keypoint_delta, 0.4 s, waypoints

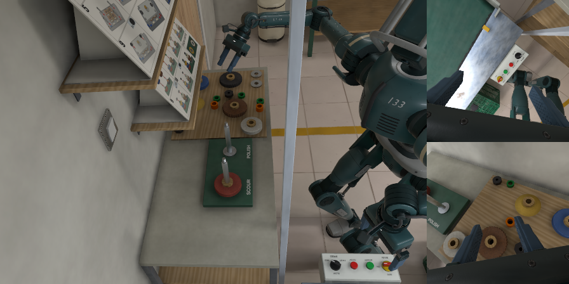R -56 890 1236, -56 71 -43, -60 1 80, 54. L 320 894 413, 0 100 0, -31 0 95, 110. Base. Camera 1906, -9 74 67, 99 12 0

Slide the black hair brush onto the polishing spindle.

R519588612479501516497501528 L500500500 B500500500
